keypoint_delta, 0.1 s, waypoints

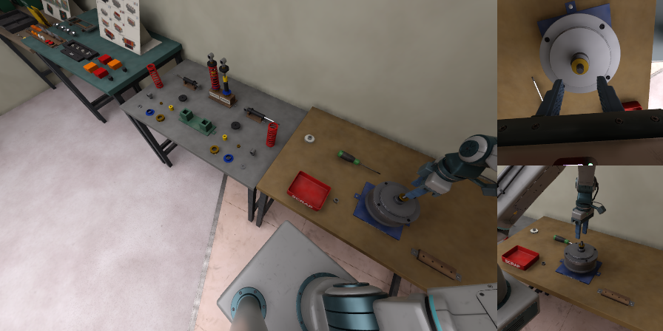R 546 594 253, -1 100 1, -66 0 -75, 46. Base. Head 44 60. Camera 791, 0 87 50, 100 0 0

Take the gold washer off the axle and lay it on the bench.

R504500495501500500500500501 B501500502 E499500
